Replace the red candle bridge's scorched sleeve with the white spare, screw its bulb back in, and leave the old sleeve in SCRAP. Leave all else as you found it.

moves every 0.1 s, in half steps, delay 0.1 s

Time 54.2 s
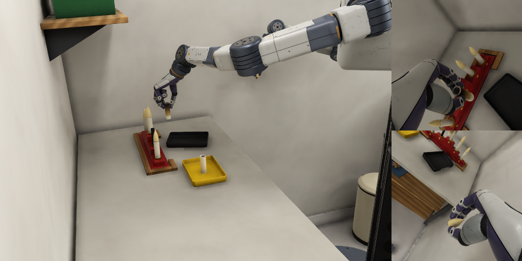C522 R565606682500600500406500466011t515534624i524560624m506560625r490543556l478541551e663583686 L468614604500600500594500467013t515466624i523438625m506440624r490458556l478458551e536555527

L542556561500508500500
L531562546
L520566532502504501500
L515572521
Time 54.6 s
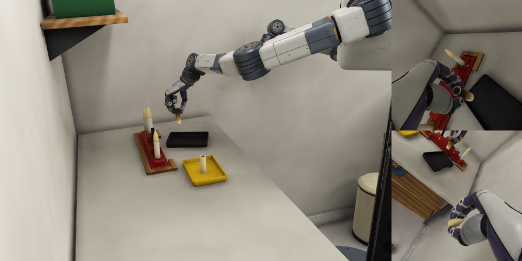C522 R565606682500600500406500466011t515534624i524560624m506560625r490543556l478541551e663583686 L475625614500600499593500464013t515466624i523438625m506440624r490458556l478458551e539559534

L509574513500502500500
L506574508
L503560505
L502548501
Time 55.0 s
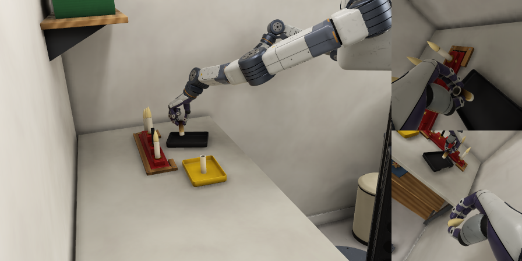C522 R565606682500600500406500466011t515534624i524560624m506560625r490543556l478541551e663583686 L477639616501600500593499463013t515466624i523438625m506440624r490458556l478458551e544565541

L500534500
L499526498
L500512500
hold
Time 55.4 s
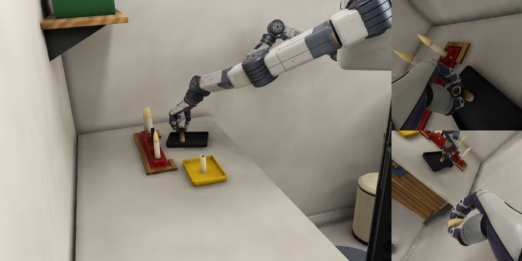C522 R565606682500600500406500466011t515534624i524560624m506560625r490543556l478541551e663583686 L477645616500600500593500463013t515466624i523438625m506440624r490458556l478458551e548568546

hold
Lt500488497r500499500
hold
L500504500t500494499i500504499m500502500
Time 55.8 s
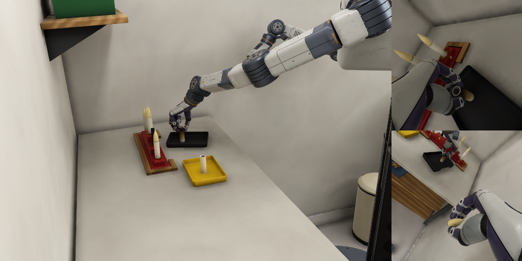C522 R565606682500600500406500466011t515534624i524560624m506560625r490543556l478541551e663583686 L477645616500600500593500463013t515466624i523438625m506440624r490457556l478458551e548568546

Lt501500500i500499500m500501500r500501500
Lt501502500i500497500m500498500
Lt501504500i500495500m500496500
L500490500t500511500i500490500m500488500r500501502l500501501e490492491
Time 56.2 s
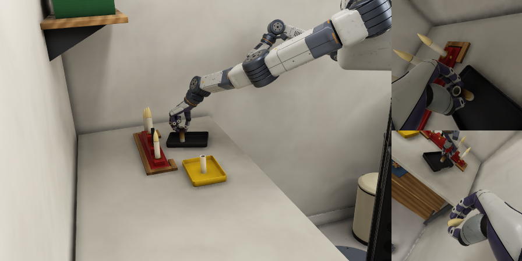C522 R565606682500600500406500466011t515534624i524560624m506560625r490543556l478541551e663583686 L477645616500600500593500463016t515468624i524436625m506439625r490458556l478458550e548568546

L500468500t500514500i500488500m500486500r500503503l501502505e479484476
L502444494i500491500r500501506l500501504e470478457
L504432485i500496500l501501506e468476442
L510440461500498500500m500498501r500500503
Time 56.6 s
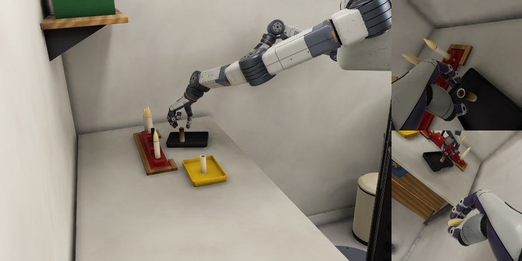C522 R565606683500600500406500466011t515534624i524560624m506560625r490543556l478541551e663584686 L477639616500600500593500463043t515482624i524424625m506425625r490460561l478460555e545566542

L520460433500494500500r500500502l501501503
L529486406500492500500r500500502l500501502
L534500397501492498500r500500502
L535508393501494498500r500500502
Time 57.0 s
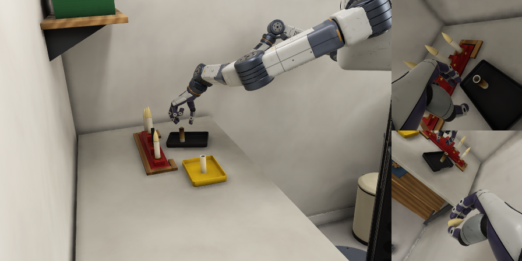C522 R565606683500600500406500466011t515534624i524560624m506560625r490543556l478541551e663584686 L481631602499600500594501466045t515483624i524424625m506423626r490460564l478461559e539564523

L534510395501494498500r500500502e508500390
L534512395499492498500e514496394
L534510397499492498500e518496401
L534510395498494499500e524496403
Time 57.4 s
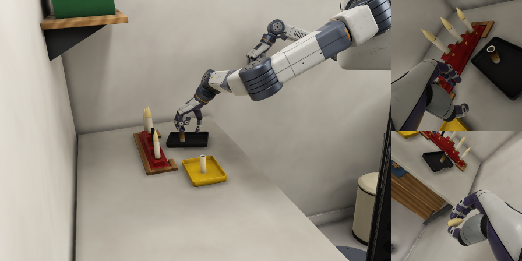C522 R565606682500600500406500466011t515534624i524560624m506560625r490543556l478541551e663583686 L487633582500600500596500471045t515483624i524424625m506423626r490460566l478461559e541565501

L532508397500494500500
L532508397501492498500
L534510395501492498500
L532508403500492500500
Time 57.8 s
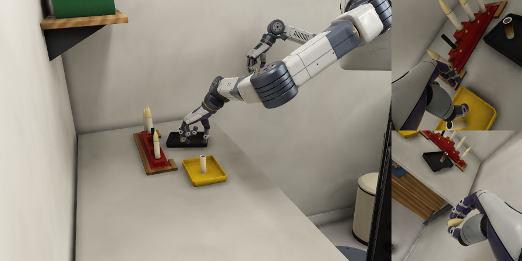C522 R565606682500600500406500466011t515534624i524560624m506560625r490543556l478541551e663584686 L494635561500600500597500476045t515483624i524424625m506423626r490460566l478461559e546564482

L527508414500494500500
L521506437
L508502469
hold
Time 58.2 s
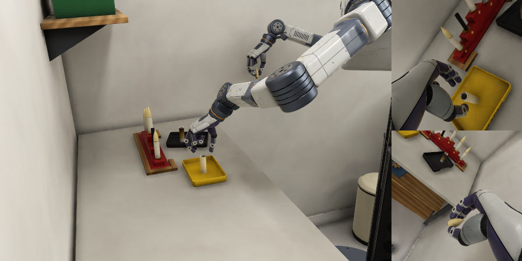C522 R565606682500600500406500466011t515534624i524560624m506560625r490543556l478541551e663584686 L499636546500600500598500479045t515483624i524424625m506423626r490460566l478461559e553562468

hold
L499500502
L500502500t500494500i500506500m500507500e495494503
L500514500t500488500i500512500m500513500
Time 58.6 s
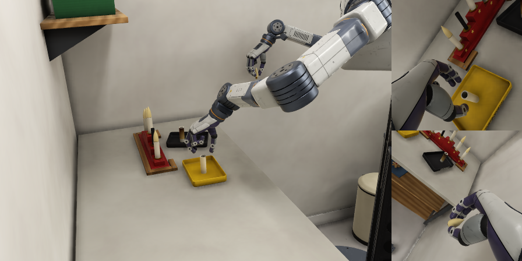C522 R565606683500600500406500466011t515534624i524560624m506560625r490543556l478541551e663584686 L498636546500600500598500479044t515483624i524424625m506423626r490460566l478461559e554561467

L498526501t500488500i500512500m500513500
L499538502t500489500i500512500
L498536501t500496500i500506500m500506500
L500528500t500497500i500504500
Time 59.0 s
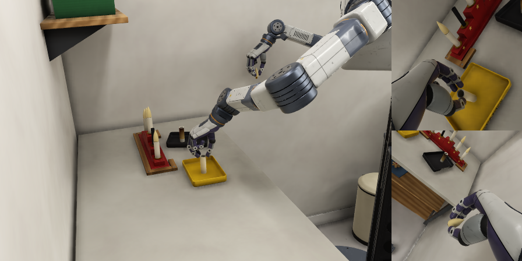C522 R565606682500600500406500466011t515534624i524560624m506560625r490543556l478541551e663583686 L498641546500600500598500479017t515469625i524438626m506437626r490460566l478461559e554563468

L500518500t500498499i500502499m500502499
Lt501492498i499504499m500503498r500500498l501500499
L500504500t501487496i499506498m500505497r500500497l501499497
Lt501486496i499506498
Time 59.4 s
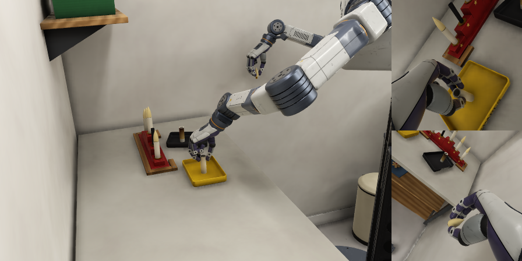C522 R565606682500600500406500466011t515534624i524560624m506560625r490543556l478541551e663583686 L498644546500600500598500479014t515469624i524440625m506439625r490460565l479461559e554565469

Lt501486496i499507498m500506498r500500497l501500497
Lr500500497l500500498
Ll500500498
Lr500500497l500499498
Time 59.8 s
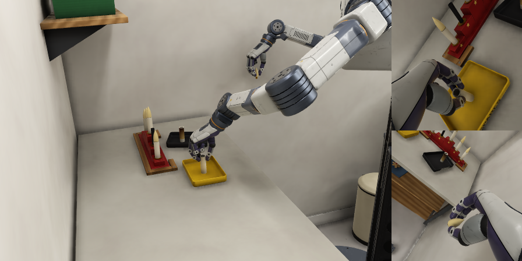C522 R565606682500600500406500466011t515534624i524560624m506560625r490543556l478541551e663583686 L498644546500600500598500479012t515467624i524441625m506439625r490460561l479460555e554565469

L498500499
L498484499r500499497l500499498
L498464499
L500450500
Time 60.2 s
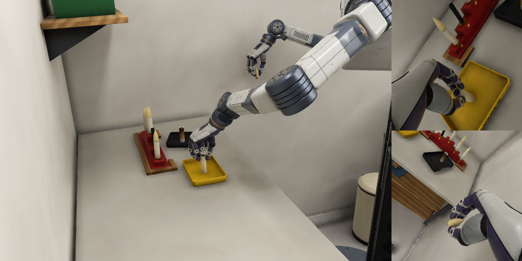C522 R565606682500600500406500466011t515534624i524560624m506560625r490543556l478541551e663583686 L498643546500600500598500479012t515467624i524441625m506439625r490460558l479459553e554564469

L502450501t501488496r500499499l500499499
L502468501
Lt501489497r500499499l500499499
L500500500r499499499
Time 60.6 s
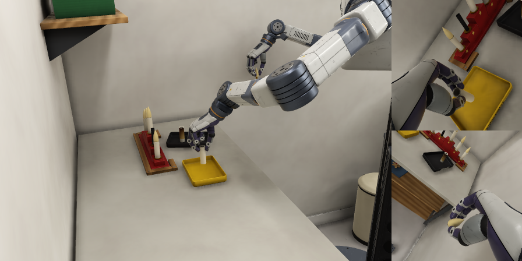C522 R565606682500600500406500466011t515534624i524560624m506560625r490543556l478541551e663583686 L498635546500600500598500479012t515467624i524441625m506439625r490459557l478458551e554561467

Lt501488497
hold
L487492509
L466478526t501489497i499505498m500505498r500499499e476492527
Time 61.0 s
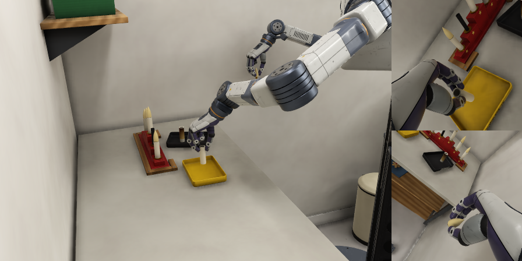C522 R565606682500600500406500466011t515534624i524560624m506560625r490543556l478541551e663583686 L498635546500600500598500479012t515468624i524441625m506439625r490458556l478458551e554561467

L443464543t501491497e463488544
L425456555i499504498m500504498e455484559
L420452559500502500500
L417448563t501489497i499505499m499505498
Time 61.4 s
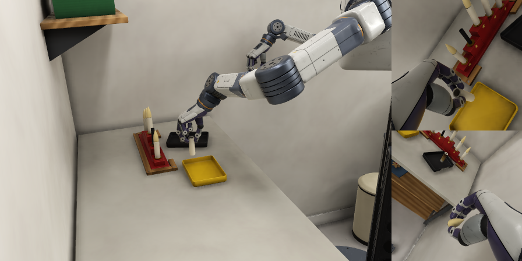C522 R565606682500600500406500466011t515534624i524560624m506560625r490543556l478541551e663583686 L487628554500600500598500479013t515468624i524441625m507439625r490457556l478458551e548559474

L418448561500502500500t501487496i498506498m499506497
L418448559i498507498
L418448559499502502500t501486496m500507498
L418448561499502502500i499507498
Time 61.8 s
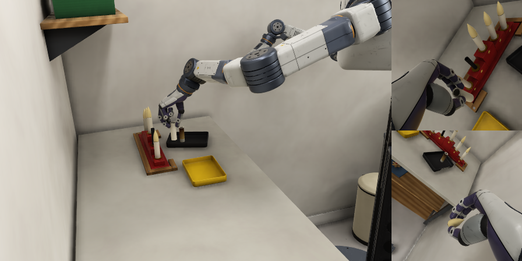C522 R565606682500600500406500466011t515534624i524560624m506560625r490543556l478541551e663583686 L469616568500600500597500477012t515467624i524441625m506440625r490457556l478458551e538555493

L418452561m500507498e472470596
L420456559500502500500t501487496
L435476549
L461510531t501489497i499506498m500506497
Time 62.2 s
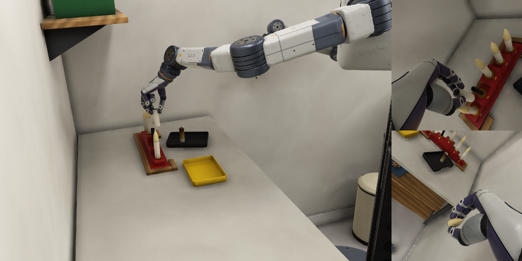C522 R565606682500600500406500466011t515534624i524560624m506560625r490543556l478541551e663583686 L455608578501600500597499476012t515467624i524441625m506439626r490457556l478458551e534551508

L482528512t501490497
Lt501491497
L499506498i498505498m500505498
hold
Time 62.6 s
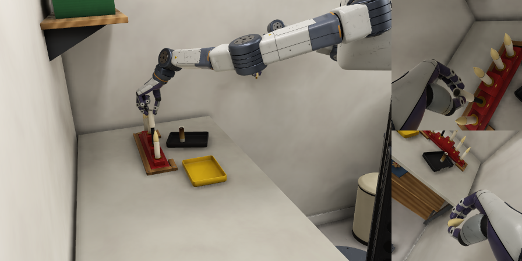C522 R565606682500600500406500466011t515534624i524560624m506560625r490543556l478541551e663583686 L451612581501600500597499476012t515468624i524441625m506440625r490457556l478458551e534551518

L500500500499500502500t501487496i498506498m500506498
L500500500t501486496i499507498
hold
Lm500507497
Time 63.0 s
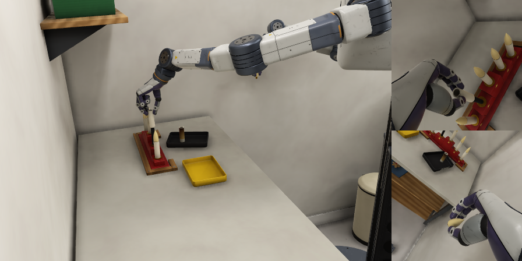C522 R565606683500600500406500466011t515534624i524560624m506560625r490543556l478541551e663583686 L451612581500600500597500476012t515467624i524441625m506439626r490457556l478458551e534551518

L500504500
L499510502
L499512502t501488497i498506498
L499510502
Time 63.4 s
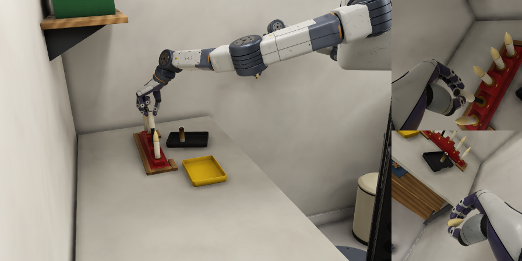C522 R565606682500600500406500466011t515534624i524560624m506560625r490543556l478541551e663583686 L451613581500600500597500476012t515467624i524441625m507439625r490457556l478458551e535552518

L500510500t501489497m499506498
L500510500m499505498
L500508500t501490497i499505498
Lt500491497
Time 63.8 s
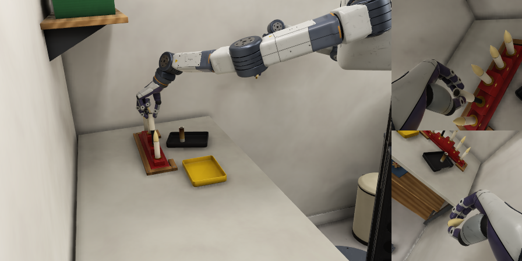C522 R565606682500600500406500466011t515534624i524560624m506560625r490543556l478541551e663583686 L451615581500600500597500476012t515468624i524441625m506440626r490457556l478458551e535553519

Lt500493498i500504499m500504499
L500500500m500503499r500500501
Lt501491498i499504499m500504498
L501508498
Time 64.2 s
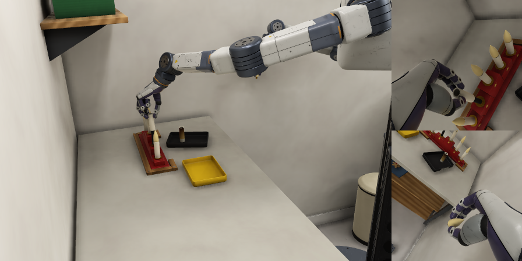C522 R565606682500600500406500466011t515534624i524560624m506560625r490543556l478541551e663583686 L451615581500600500597500476013t515468624i524441626m506439626r490457556l478458551e535553519

L502524499t501492498
L505538497
L504546499
L502548499t500493498m500503499
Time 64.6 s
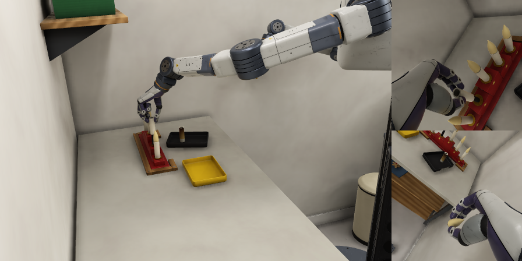C522 R565606682500600500406500466011t515534624i524560624m506560625r490543556l478541551e663583686 L452620581500600500597500476013t515468624i524441626m506440625r490457557l478458551e536555520

L500548500l501501501
L501540498
L502532499t500491497m500505498
L501518498t500493498m500504499
